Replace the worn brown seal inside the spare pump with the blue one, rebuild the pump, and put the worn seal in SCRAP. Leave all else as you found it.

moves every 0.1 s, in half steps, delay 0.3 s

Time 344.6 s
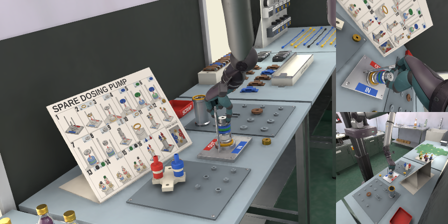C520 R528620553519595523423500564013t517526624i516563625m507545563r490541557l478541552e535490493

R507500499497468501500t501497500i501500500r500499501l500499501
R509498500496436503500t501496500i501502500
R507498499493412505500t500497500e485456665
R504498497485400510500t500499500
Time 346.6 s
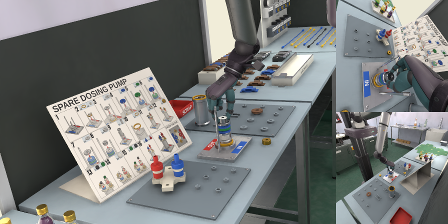C520 R528620553498600507403500476012t514527624i515563625m506544569r491540561l480539555e539489527

R500500496527606492500m500500497r499501498l500501498
R501500498521608491500e495530297
R500500500515612492500
R501500498509596496500i501490496m500501498r500502499l500501499
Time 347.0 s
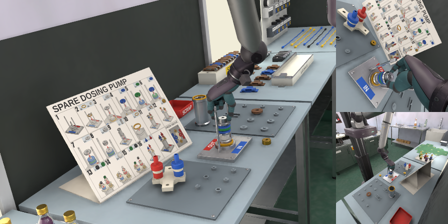C520 R528620553508597522406501533012t514526624i516563625m506544566r490540558l479539553e535488507

R500498496505570498500t501514497i501490497m500501499r500501499
R502500496502532501500t500506499i500495499
R504500497499498502500t500499500i500499500m500499501r500499501l500499501
R507498499498460504500t501496500i501501500r500499501e483460582
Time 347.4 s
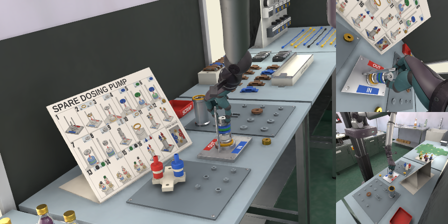C520 R528620553524595520436500577012t516527624i516564625m506545563r490542556l478541551e537495478

R508498502495428504500t501495500i501503500
R507498499490404506500t500496500
R503498495481394510500t500499500m500500502r500500501l501500501
R502498492474390511500i499502500m500500506r500500504e509484680
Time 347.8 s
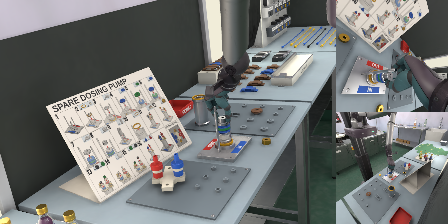C520 R529620554521595522427500568016t516524624i516566625m506544564r490541557l478540552e536493485

R504496493467390510500m500500506l501499505e519496665
R505498496465390506500t499501500m500500506r500500506l500499504e519510629
R506496497466388500500t499505500i499495500m500500505r500500506l500500506
R507498499465384492500r500500504e515532577
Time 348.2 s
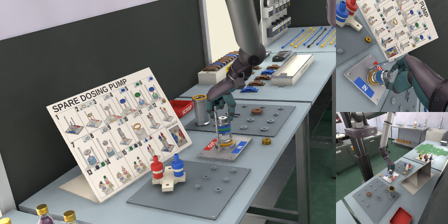C520 R528620554504598520401501516019t516523624i516570625m506543569r490540560l479539554e535489512

R511498501471398491500t500501500i500499500l500500502
R511498501481430492500t500506499i501497499r500500499
R512498500491466495500t500510497i501493497m500500497r500500497l500500497
R509498496498496499500t501516496i502485496l501500497
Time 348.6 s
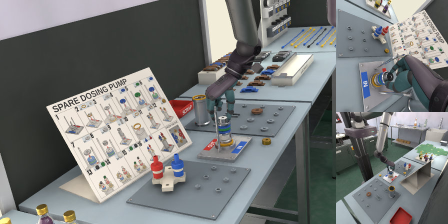C520 R528620553499600503410500457016t515524625i515566626m506543574r490540566l479539560e538493526

R506498494505528503500m500500497r500500497
R505498491512566507500m500500497r500500497l501501497
R503498490520592509500m500500497
R501498489527606505500m500500497r500500497l500500498
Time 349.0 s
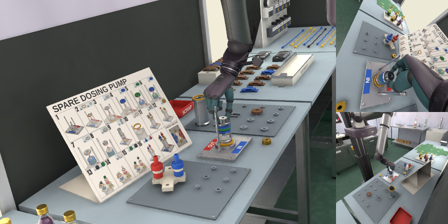C520 R528620553500600500415500448011t514529624i515566625m506543571r490540563l479539557e538494527

R500500491529608502500t504514496m500500497r500500497l500500498
R500500491530606496500
R501500494529606493500t506515496i501489496m500500497r500501498l500501498
R500500496525606491500e490514322
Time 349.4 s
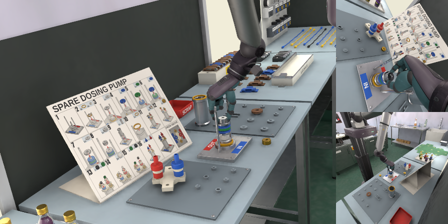C520 R528620553500599513400500498012t512526624i516563625m507544567r490540559l479540554e537489520

R501500498518608492500e503530303
R499498497510604494500i502490497m500501498r499501499l500501499
R499498493506584497500
R498498492503556499500
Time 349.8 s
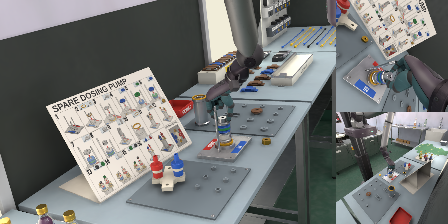C520 R528621554513596524412501547012t513526624i515563624m507544564r490541557l479541552e535489503

R498498492502532501500t505515496m500501500r500501499
hold
hold
hold
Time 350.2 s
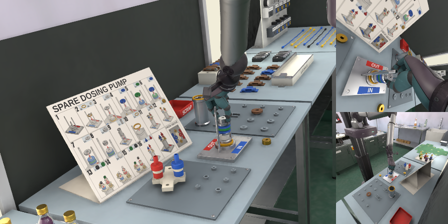C520 R529620553525595519441500580012t513527624i516564625m507545563r490542556l478542551e538498474

hold
hold
R501500498497486501500t503507499i500494499
R504498497497468501500t499500500i500499500
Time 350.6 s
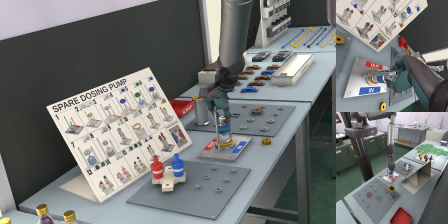C520 R528620553525595518443500582012t513528624i516564625m507545563r490542556l478542551e539500471

R506498501495442504500t500498500i501502500e472432644
R507498499494418506500t500497500i501502500
R505498498486404508500
R503498495478396511500i499502500m500499503r500499502l500499501
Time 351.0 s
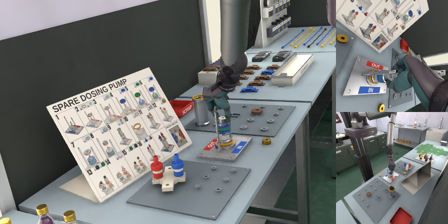C520 R529620553523595521432500573014t513526624i516566625m507545563r490542556l478542551e536494482

R505498496474396511500t501499500i499502500m500499506r500497503l500499504e513482676
R506498497468396508500i499502500m500500506r500499506l500499503e522494656
R507498499466396504500t501501500i499500500m500499508r500499508l501499505e522510622
R508498502467392498500t501504500i500496500l501499505
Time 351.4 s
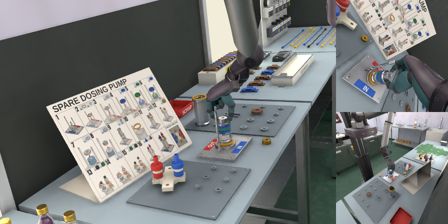C520 R528620554507597522404501527017t513524624i516568625m507544566r490541558l478541553e535488510

R510498503468386492500t501500500e515532568
R511498504475402491500t500502500i500499500e510532544
R511498504484434491500t500507499i501497499m500500499r500501499
R511500501493472496500t500512498i501492498m500500497r500500497l500500497
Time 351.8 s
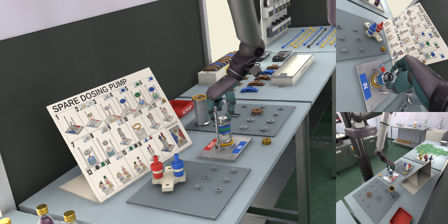C520 R527620553498600506405500469017t516523624i515566625m507543574r490540566l479539559e539490527

R507498499498498499500t501515496i502487496r500500497
R505498496507532504500t501512497m500500497r500500497l501500497
R501498494515568506500i502486496m500500497r500500497l501501498
R500498491523596508500m500500497r500500497l501501498
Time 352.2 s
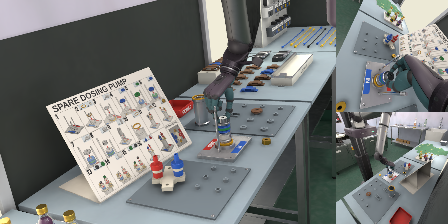C520 R529620553500600499416500445011t515528624i515566625m507543571r490540563l479540557e539493529

R502500492528606504500t503513497i501488497m500500497r500500497l500500498
R501500494530608500500m500500497r500501497l500500498
R502500496530608496500t507515496i501491497m500500497l500500498e474498356
R501500498529608493500
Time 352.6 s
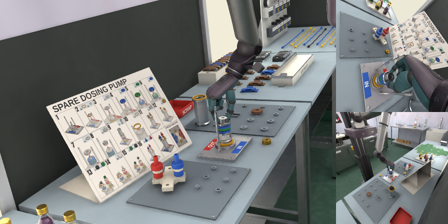C520 R528620552498600509401500484012t512526624i516563624m507543568r490540560l479540554e538488525

R502500501525608491500t509515496i500491497m500501498r500501498l500501498e488522304
R504500502518612492500e506546285
R501498498512606495500
R498498492506582497500t507515497m500501499r499501499l500501500
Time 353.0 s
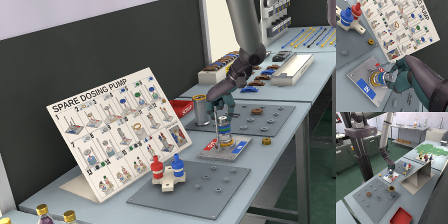C520 R528621553511597523409501541012t512526624i516563624m507544564r490541557l479541552e535489502

R494498490t504508498i501494498
R494498490499510502500t501500500i500499500m500499500r500500501l500499500
R498498495498476504500t501496500i500501500m500499501r501499500l500499500
R502498496497442505500t501496500i500501500
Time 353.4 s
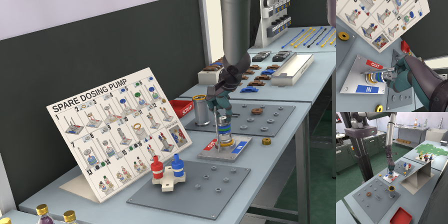C520 R529621554525595519438500579010t513530623i515564624m507545563r490542556l478542551e538497476

R504498497493414508500
R505498498485398510500t501499500e489464683
R505496496476392510500i500501500m500500501r500500501l501500501
R505496496470392509500t501499500i500502500m500500503r499500503e514486674
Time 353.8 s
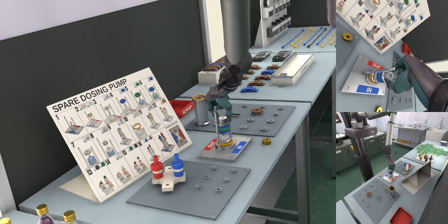C520 R529621554519595524421500562015t513525623i515566625m507544564r491541556l478541551e535492489

R506496497468392505500l500500501e521504646
R507498499465390501500t501499501i500500501m499500509r499499509l500498508e521518616
R508498502466386495500t501505500i501497500r500499507l501498507
R511498504469390490500t501511498i501492498m500500503r500500502l501500503e511538559
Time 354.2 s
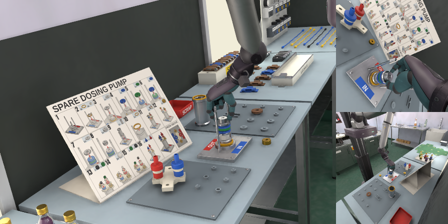C520 R528620553502598517400500507017t514523624i515568625m507544566r490541558l478541552e536489515

R513498505480418491500t501516497i502488497m500500497r500500497l501501498e508530536
Rr500500497e504520518
R508498502496486498500i501489497m500500497r500500497l500500498
R505498498502512501500i501486496m500500497r500500497l500500498
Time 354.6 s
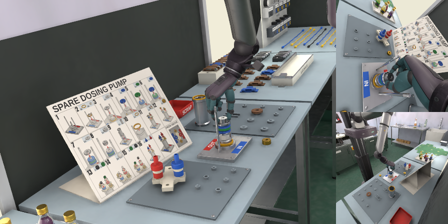C520 R528620553499600501413500451013t517526624i516564624m506544571r490540563l479540557e538493526

R503500495511550504500t498511497i502486496m500500497l500500498
R501500494519584508500m500500497r500501497l500501498
R501500494526602507500
R500500496530606503500t500513497i501489497m500500497r500501498l500501498
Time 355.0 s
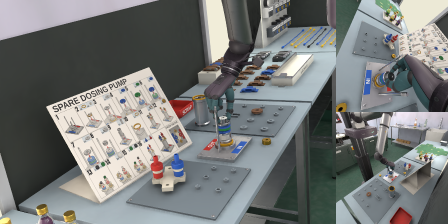C520 R528620552499600501412500452012t517527624i515564625m506544567r490540560l479540554e538493527

R501500498530606498500t504515497r500501498l500501498
R501500498528606495500
R501500498525606491500t508516496i501491497m500501499r500501499e486508333
R503500499521606491500e497526309
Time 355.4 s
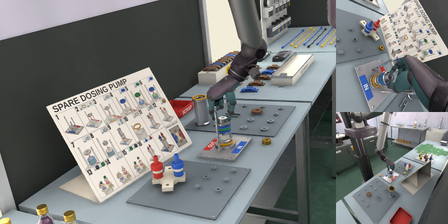C520 R528620552500599514400500500012t511525624i516562624m506544564r490541557l478541552e537489521

R502500496514608492500t510514496r499501499
R499498493509592496500
R492498489503566499500t508510498i501490497
R491498488502538501500
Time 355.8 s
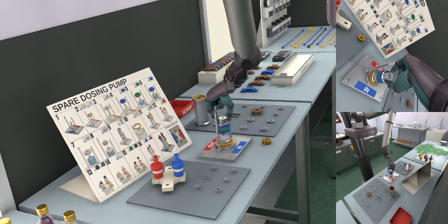C520 R529621555519596523421501561009t512530623i516562624m506545563r490542556l478542551e535491491

hold
hold
R492498493499502502500t509508498i502487496
hold
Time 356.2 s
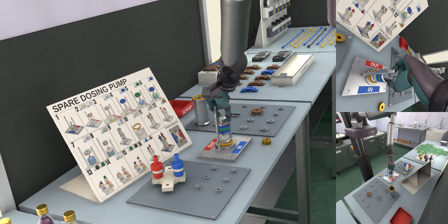C520 R529621554526595518442500582009t512531623i515564625m506545563r489543556l478542551e538498473

hold
hold
Rt506506499i501491498
Rt502502500i500497500
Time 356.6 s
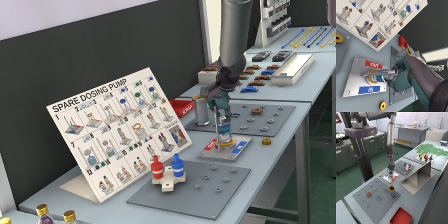C520 R529621554526595518443500582009t513530624i515564625m506545563r489543556l478542551e539499472

R492498493t500499500i500501500
Rt500497500i500502500
Rt500497500i500502499
hold
hold
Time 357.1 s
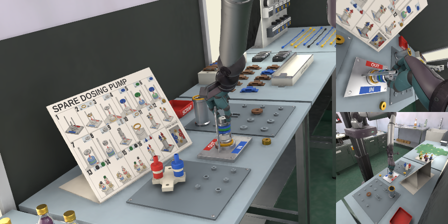C520 R529620553525595517443500582013t512529624i515568626m506545563r489543556l478542551e539499472

Rt501498500m500500501r500500501
Rt502498500m500499505r501497503l500499501
R502498501t502498500m500500506r500498506l501498505
R502496501m500500506r500499504l500499504
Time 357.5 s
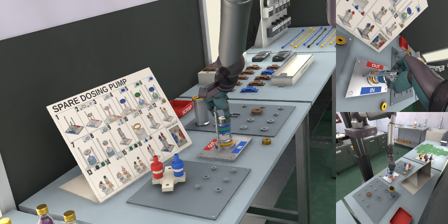C520 R528620552525595518443500582016t512526624i515569625m506545563r489543556l478542551e539499471

R498486499t501499500i500501500m500500502r500500503l500499502
R496470495m500500502r500500502l501499504
R489448492m500500502r500500502l501499504
R484430487r500500502
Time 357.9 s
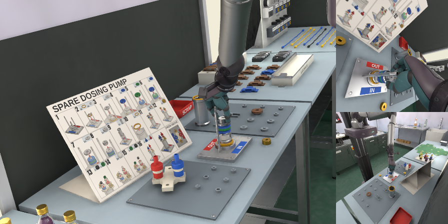C520 R528620552525595518443500582018t514524624i515570625m507544570r490540561l478540555e539498471

R481416485m500500502r500500502
R480412487500496500500m500500502r500500502l500500501
R486424497499482502500m500500502r500500502
R492440507496466503500m500500502
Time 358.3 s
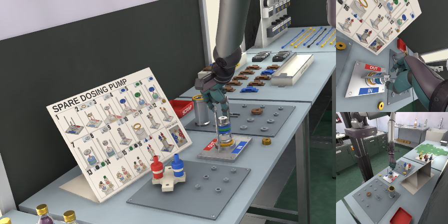C520 R525610551525595518443500582019t515524624i515571625m507544571r490540564l479539559e541491467

R497460521495448504500
R498474529493436505500e496392708
R499482531491428509500e510418715
R499486531488424509500
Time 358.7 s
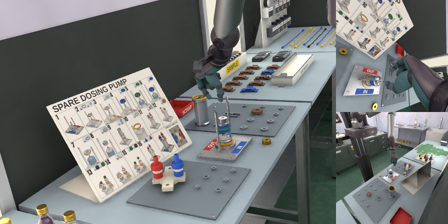C520 R523601550523595520434500575018t515524624i515571625m507544574r490540566l478539560e542479471

R500488534486424508500
R499490540486424508500
R499492556485428506500
R499494572484434505500
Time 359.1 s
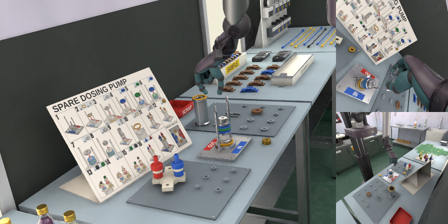C520 R522598557510597522408501540018t515524624i515571625m507544574r490540566l478539560e544463512

R496496598482450504500e594502674
R495500622481466501500e597518660
R491502641481480501500e586536636
R491504650482488499500e562550604
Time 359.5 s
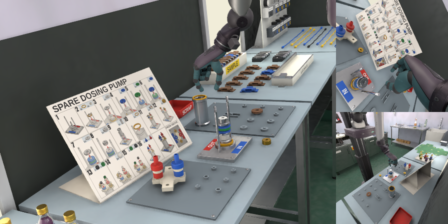C520 R521597564501599517400500507018t515524624i515571625m507544574r490540566l478539560e552460534

R491514650485492499500
R490526640486492497500
R489542624490494497500
R487550607492496498500
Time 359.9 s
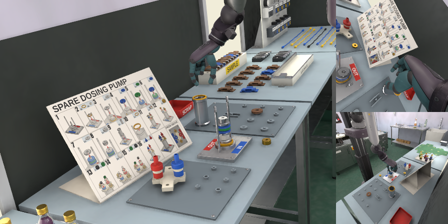C520 R518597586499600506400499495018t515524624i515571625m507544574r490540566l478539560e565464556

R490550581
R492542557
R495526534
hold
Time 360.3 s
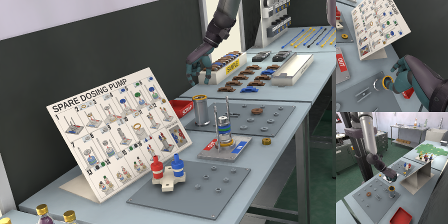C520 R516605607500600500400500492018t515524624i515571625m507544574r490540566l478539560e565483565

hold
hold
R501500498
hold
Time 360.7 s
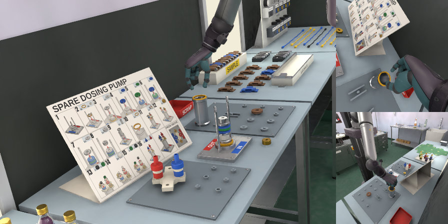C520 R515608612500600500400500492018t515524624i515571625m507544574r490540566l478539560e565489566

hold
hold
R500498496
hold
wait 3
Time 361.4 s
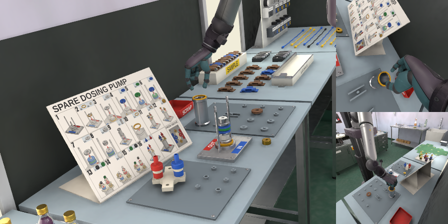C520 R515609612500600500400500492018t515524624i515571625m507544574r490540566l478539560e565489566

Rt500499501i500501501
Rt500492502i501509502m499500510
Rt500480502i503520502m498507530
Rt501471499i506528499m497534546
Rt501473497i506522498m500554538
Ri506514497m502552519
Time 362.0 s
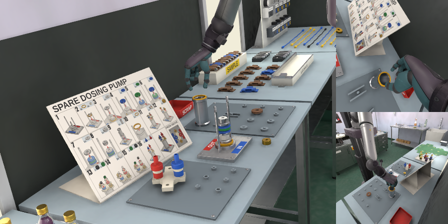C520 R515609612500600500400500492033t514515626i516581627m506543587r490540566l478539560e565489566

Rm503531503
Rm501513499
hold
Rm500502500
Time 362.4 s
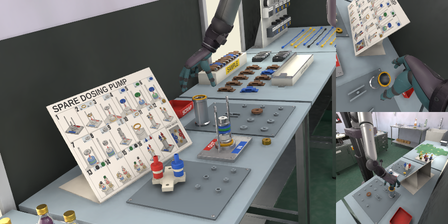C520 R515609612500600500400500492096t515489623i523602625m506602626r490540566l478539560e565489566

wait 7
R501500498t500502501i500502500m500499500
R501510498t500516501i500491500m500488500
R503522499m500488500
R503536499t500512500i500490499m500488500
R503544499i500498499m500495500
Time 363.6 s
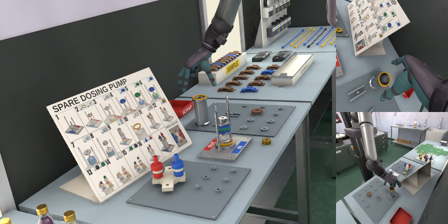C520 R515609612500600500400500492096t515489623i523602626m506606625r490540566l478539560e565489566

R503546499i500497500m500495500
R503542499t500498498m500499500
R503532499t500502501i500494501m500493500r500500499l501500499
R503524499t500501500i501500500m500499500r500500501l501500500
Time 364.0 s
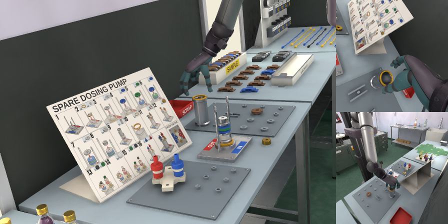C520 R515614612500600500400500492071t515505626i523590625m506592625r490540566l478539560e565493567

R501518498t500510500i500497500m500497500r500500499l500500499
R501516498t500501499m500495500r500500501l500500501
R501516498t500510500i500490500m500488500
R501512498t500511500i500489500m500488500
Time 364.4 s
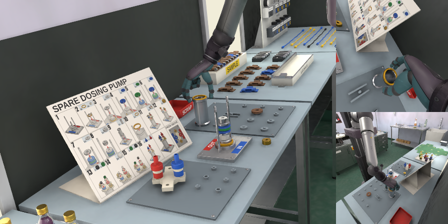C520 R515620612500600500400500492067t515506625i524587626m506588625r490540566l479539559e565500568

R502508501i500489500m500488500
Rt500497500m500499500
R503502499t500505499i500497499m500497499r500500499l500500499
Rt500518497i499493498m500493497r500500497l500500497
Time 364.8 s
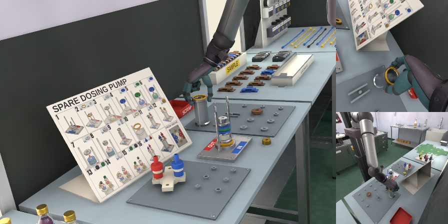C520 R515622612500600500400500492049t515514625i524578626m506577625r490540566l479539560e565502568

Rt502529493i499489497m500488496l501500497
Rt502529493i499487497m500487496r500500497l501501497
R501498498t502529493i498485497m500485496r500500497l501501497
Rr500500497
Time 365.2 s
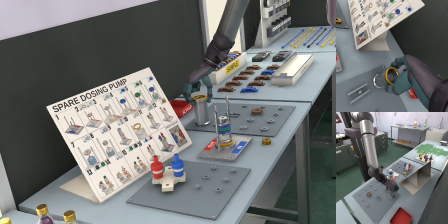C520 R515623612500600500400500492045t515516624i524575625m506575625r490540564l478539558e565503568

Rr500500497l500500498
Rr500500497l500500498
R501494498
R501486498r500501498l500501498
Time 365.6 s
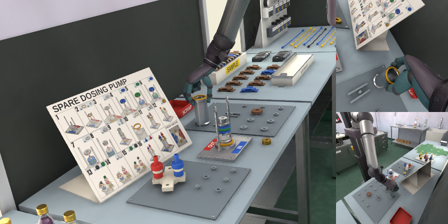C520 R515623612500600500400500492043t516517624i524575625m506575625r490540561l479540555e566503568

R502468496
R500448496
R498424487r500501498l500501499e498426492
R499402472
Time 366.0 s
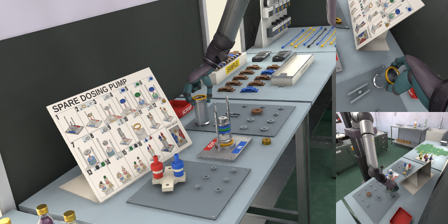C520 R515622612500600500400500492043t516517624i524575625m506575625r490541558l479540552e565501568

R499396447
R501406419r499502499
R504426393
R506446376
